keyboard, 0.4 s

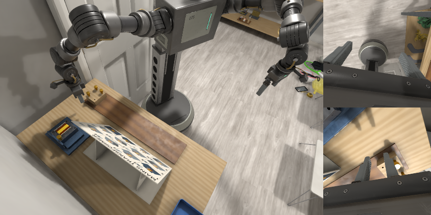R -390 792 592, 0 100 0, -56 0 83, 31. L 559 621 572, 0 100 0, -84 0 -55, 110. Base. Camera 901, 5 82 57, 100 -7 0

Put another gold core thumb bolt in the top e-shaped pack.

R> d13 f1 w55 q26
